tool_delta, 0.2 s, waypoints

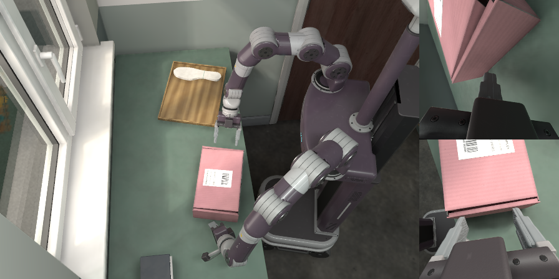R 75 1433 872, -11 82 -56, -99 -5 12, 80. L 18 1488 517, -35 62 71, 29 79 -54, 0. Base. Camera 1541, 0 85 52, 100 0 0

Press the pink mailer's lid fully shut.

R539495491497495498500 L494487477500500500501 B500500500
